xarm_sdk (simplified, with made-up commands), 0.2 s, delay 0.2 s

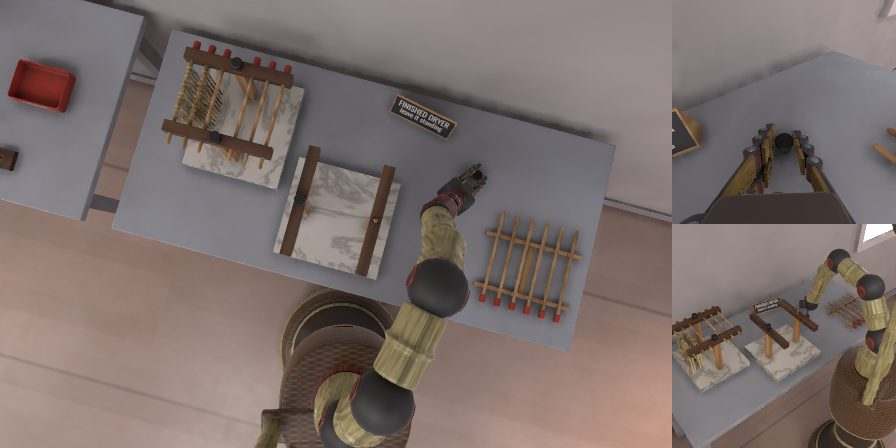R 650 -417 31, 50 -61 -61, -78 -63 0, 28. Base. Camera 407 22 1412, 7 0 -100, -2 -100 0
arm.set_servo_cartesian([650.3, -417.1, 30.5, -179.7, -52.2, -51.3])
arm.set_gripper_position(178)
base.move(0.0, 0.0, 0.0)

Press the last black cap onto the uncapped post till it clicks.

arm.set_servo_cartesian([644.2, -404.1, 93.5, -180.0, -52.3, -46.2])
arm.set_gripper_position(118)
base.move(-0.1, 0.0, 0.0)
